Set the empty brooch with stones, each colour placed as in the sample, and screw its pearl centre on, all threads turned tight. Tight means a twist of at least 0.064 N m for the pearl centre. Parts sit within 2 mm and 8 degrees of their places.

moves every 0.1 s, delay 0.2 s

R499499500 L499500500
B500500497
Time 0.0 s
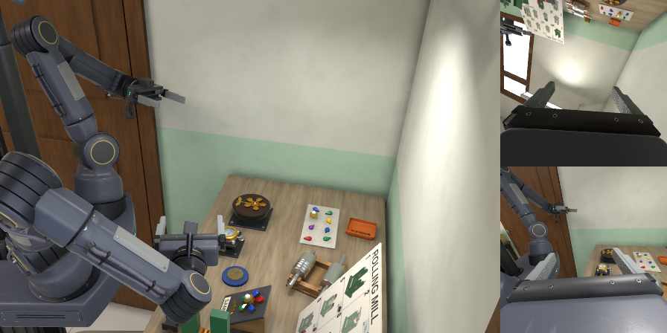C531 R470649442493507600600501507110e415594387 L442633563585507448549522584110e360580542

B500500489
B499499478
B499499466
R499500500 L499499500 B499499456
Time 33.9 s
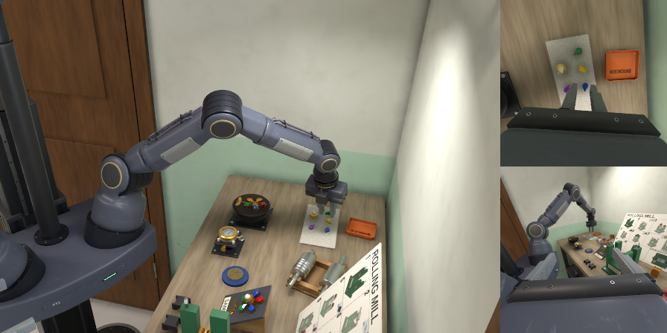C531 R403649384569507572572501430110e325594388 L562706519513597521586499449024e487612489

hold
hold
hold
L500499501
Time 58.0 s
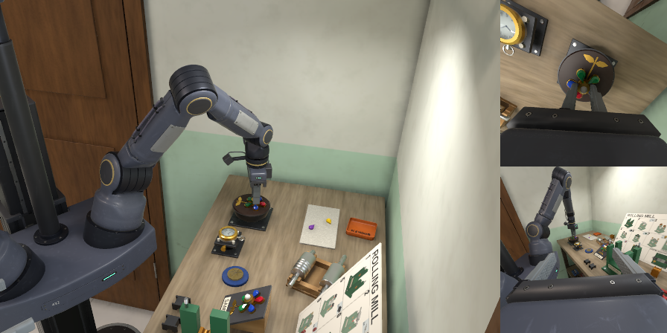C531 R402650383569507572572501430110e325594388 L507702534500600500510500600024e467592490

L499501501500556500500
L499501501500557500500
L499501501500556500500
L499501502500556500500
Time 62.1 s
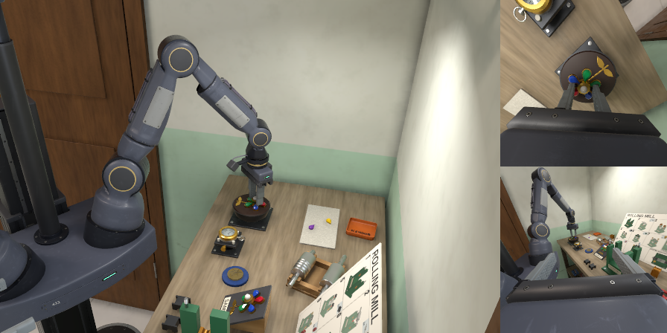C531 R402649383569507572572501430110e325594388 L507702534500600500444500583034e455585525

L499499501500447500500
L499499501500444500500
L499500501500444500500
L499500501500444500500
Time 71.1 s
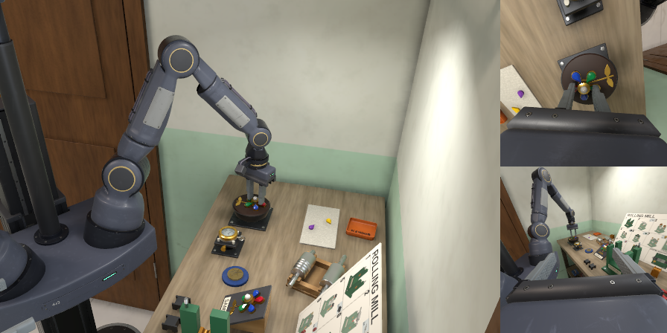C531 R402649383569507572572501430110e325594388 L507702534500600500411500546033e455585524

L499500500500444500500
L498499501500444500500
L498499501500444500500
L499499500500444500500
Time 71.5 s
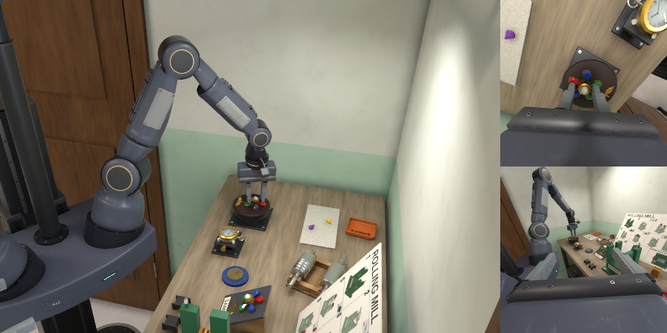C531 R402649383569507572572501430110e325594388 L507702534500600500406500466033e456585522

L499500500500444500500
L499500501500443500500e504500490
L499500501500443500500
L499499500499444500500
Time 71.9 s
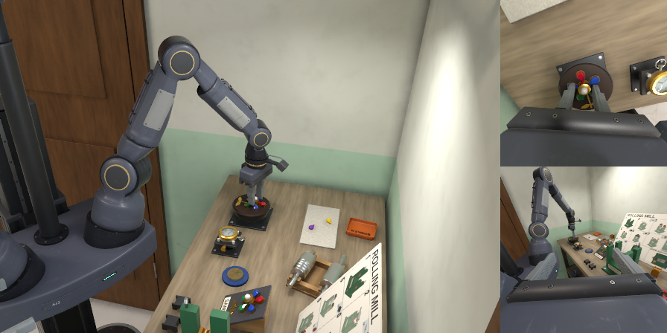C531 R402649383569507572572501430110e325594388 L506702534500600500460500408033e457585519

L499499500499444500500
L499499500500444500500
L499499500500444500500
L499500500500444500500
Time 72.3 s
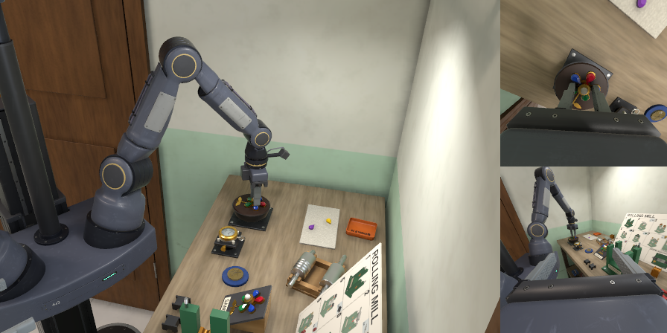C531 R402649384569507572572501430110e325594388 L506702534500600500539500408033e458585515

L499500501500443500500
L500500501500443500500
L500499501500444500500
L500499500500443500500
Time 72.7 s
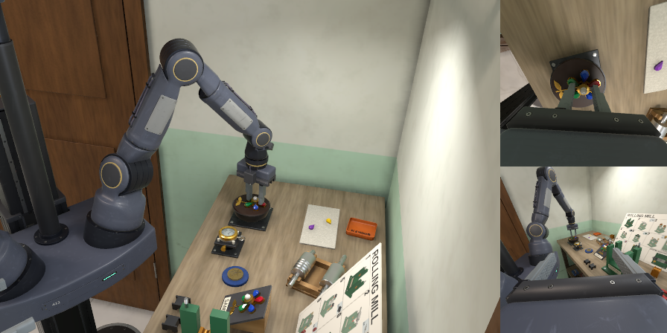C531 R402649383569507572572501430110e325594388 L506702534500600500593500464033e459585511

L499499500500444500500
L499500500500445500500e508505478
L499500501500443500500
L500500501500444500500
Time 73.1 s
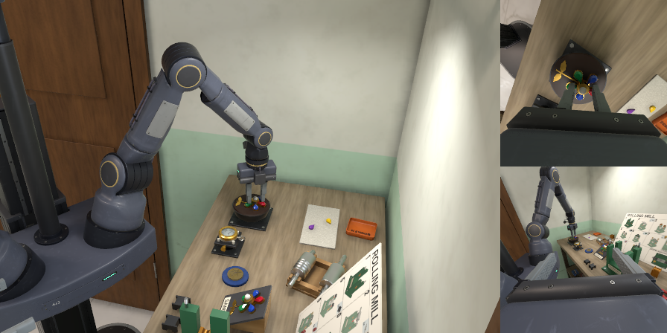C531 R402649383569507572572501430110e325594388 L506702534500600500590500543033e462587503

L500499501500445500500
L500499501500443500500
L499500501500444500500
L499500501500444500500
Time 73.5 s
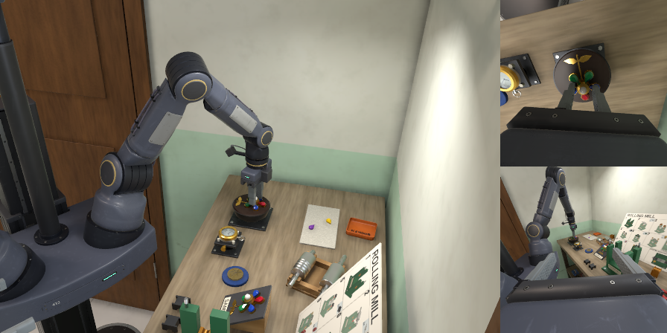C531 R402649383569507572572501430110e325594388 L507702534500600500531500595033e466591493

L499500500500446500500
L499499500500456500500
L499500501500467500500
L499500502500482500500
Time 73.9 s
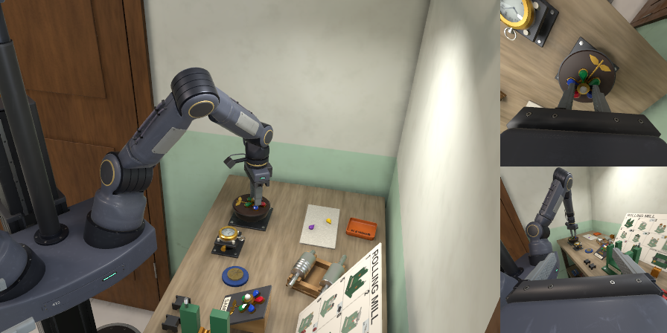C531 R402649383569507572572501430110e325594388 L507702534500600500454500589033e471597483

L499500501
hold
hold
L499499501500500500482
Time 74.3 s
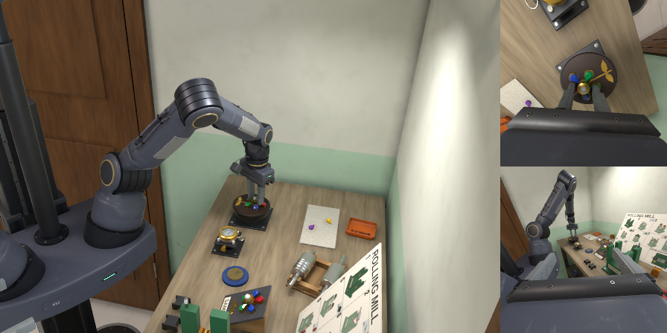C531 R402649383569507572572501430110e325594388 L507702534500600500435500576033e472598481

hold
hold
hold
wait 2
L500500501500507500500
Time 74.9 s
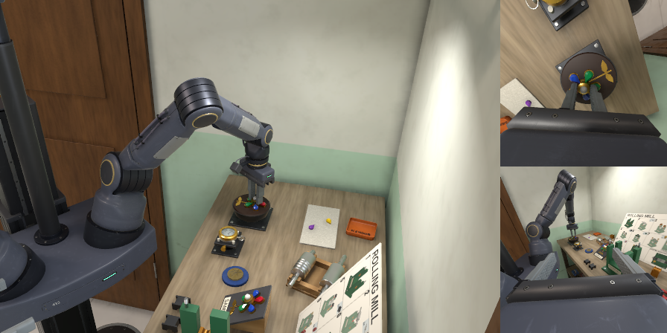C531 R402649383569507572572501430110e325594388 L507702534500600500435500576024e472598481

L500500501500518500500
L499500501500532500500
L499500501500545499500
L499500501500553500500
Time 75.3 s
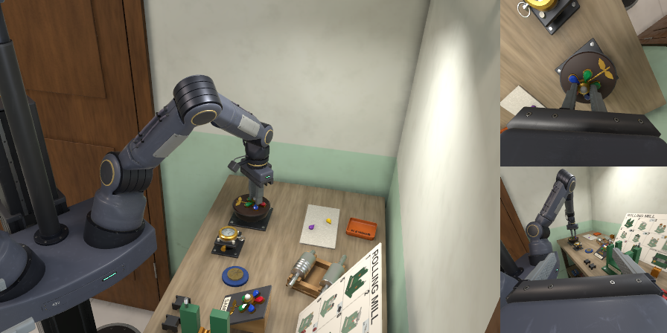C531 R402649383569507572572501430110e325594388 L507702534500600500464500593024e470596484

L499500501500557500500
L499500501500557500500
L499500501500558500500
L499500501500557500500
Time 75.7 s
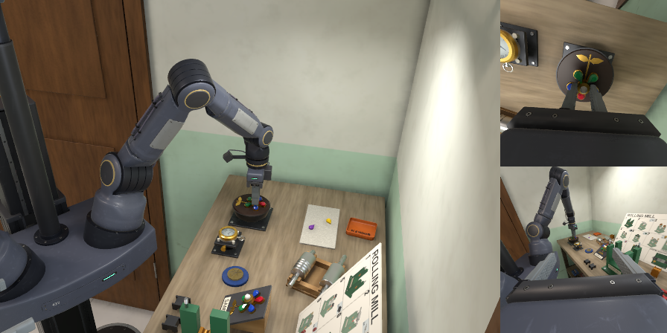C531 R402649383569507572572501430110e325594388 L507702534500600500534500594024e466590495

L499500502500558500500
L499500502500558500500
L499500502500557500500
L499500502500558500500
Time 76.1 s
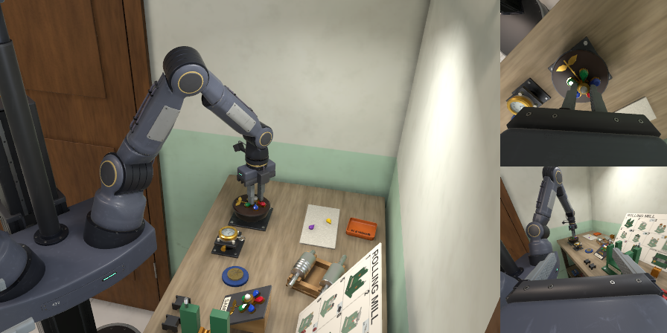C531 R402649383569507572572501430110e325594388 L506702534500600500592500540024e462587504

L499500502500558500500
L500500503500558500500
L500500503500557500500
L500500503500557500500
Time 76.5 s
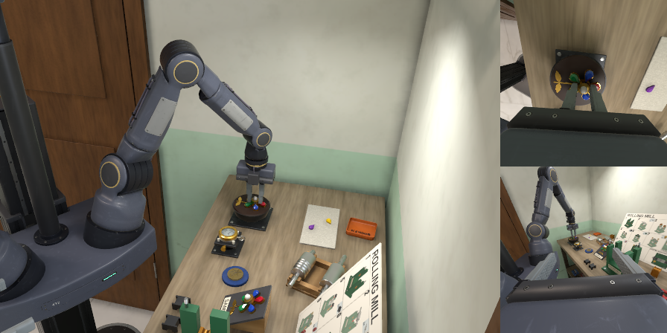C531 R402649383569507572572501430110e325594388 L506702534500600500591500459024e459585512

L500500503500557499500
L501500503500557499500
L501500502500557500500
L501500502500558500500
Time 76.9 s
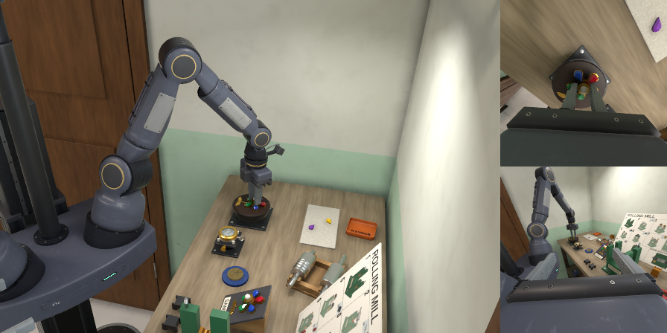C531 R402649383569507572572501430110e325594388 L506702534500600500532500405024e457585517

L501500502500558499500
L501500502500557499500
L501500502500557499500
L501500501500558499500
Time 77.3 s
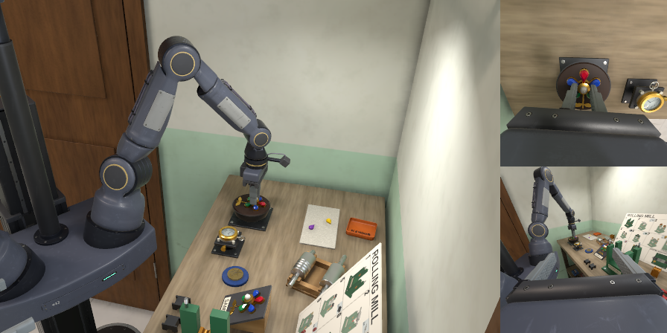C531 R402649383569507572572501430110e325594388 L506702534500600500443500418024e456585520

L501500501500558499500
L501500501500557500500
L501500501500558500500
L501500501500552499500
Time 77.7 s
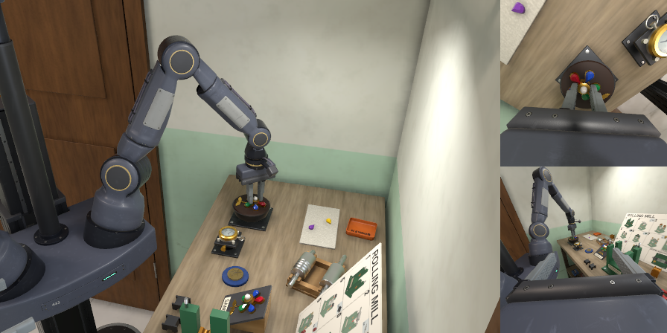C531 R402649383569507572572501430110e325594388 L506702534499600500401500487024e456585522

L501500500500543499500
L500500500500535500500
L500500500500531500500
L500500500500529500500
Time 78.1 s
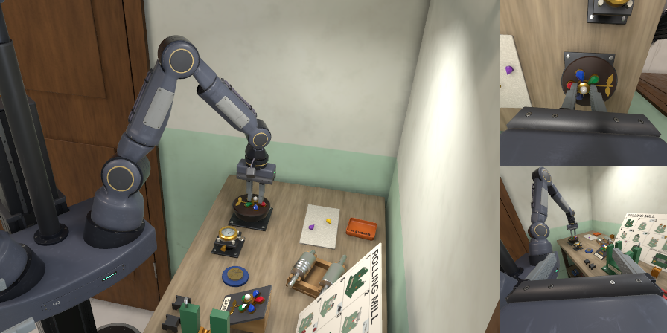C531 R402649383569507572572501430110e325594388 L506702534500600500408500539024e455585524

L500500500500526500500
L500500501500521500500
L500500501499516499500
L500500500499512499500
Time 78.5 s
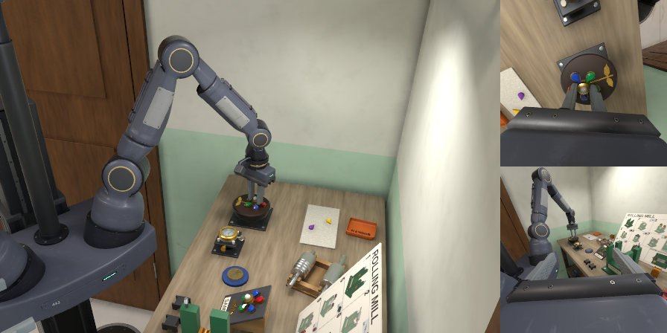C531 R402649383569507572572501430110e325594388 L506702534500600501428499570024e455586524

L499500500500508500500
L499500500500505500500
hold
L499499501500501500500
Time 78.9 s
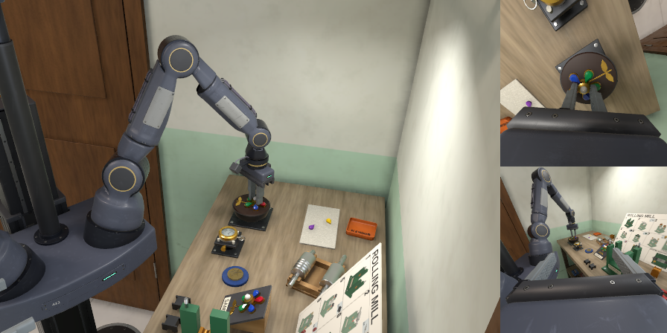C531 R402649383569507572572501430110e325594388 L507702534500600500437500578024e455585525

hold
hold
L499500501500501500510
hold
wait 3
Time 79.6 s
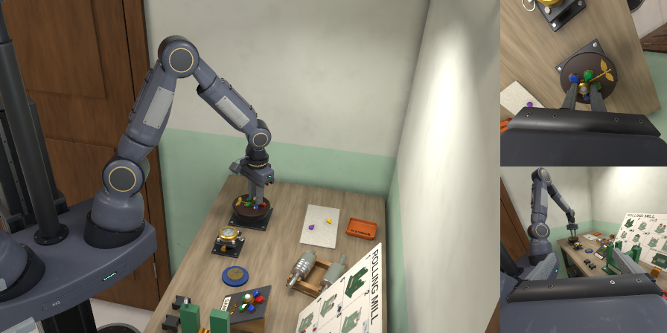C531 R402649383569507572572501430110e325594388 L507702534500600500438500579029e455586525

L499499500
L499496500
L499490500
L498481500500497498507
